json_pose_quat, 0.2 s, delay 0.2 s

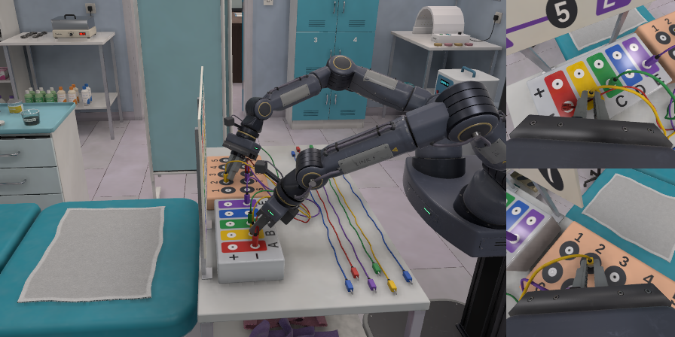R 733 -119 65, 44 37 -82, 64 -77 -1, 11. L 676 205 81, 49 -29 -82, -52 -85 0, 11. Base. Camera 765 1123 672, -8 -90 -43, -100 8 1
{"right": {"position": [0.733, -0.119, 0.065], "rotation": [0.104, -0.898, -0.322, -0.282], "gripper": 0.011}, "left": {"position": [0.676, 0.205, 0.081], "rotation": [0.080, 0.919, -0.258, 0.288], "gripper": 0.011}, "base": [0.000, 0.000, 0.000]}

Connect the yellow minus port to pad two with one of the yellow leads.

{"right": {"position": [0.733, -0.119, 0.067], "rotation": [0.103, -0.897, -0.323, -0.285], "gripper": 0.022}, "left": {"position": [0.676, 0.204, 0.083], "rotation": [0.082, 0.918, -0.257, 0.289], "gripper": 0.022}}
